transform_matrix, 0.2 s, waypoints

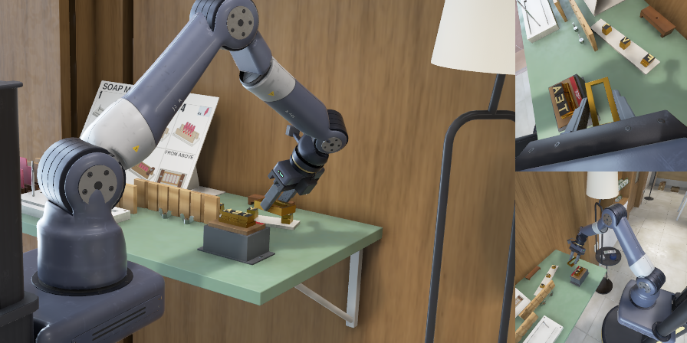R 584 -69 105, 15 59 -79, 97 -25 1, 44. Base. Camera -878 -872 580, 84 49 -24, 51 -86 4
matrix: 0.192 0.969 0.154 0.584 0.769 -0.246 0.591 -0.069 0.610 0.005 -0.792 0.105; gripper: 0.044
base: 0.000 0.000 0.000

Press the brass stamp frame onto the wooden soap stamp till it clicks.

matrix: 0.097 0.992 0.080 0.537 0.786 -0.126 0.605 -0.038 0.610 0.004 -0.792 0.123; gripper: 0.034
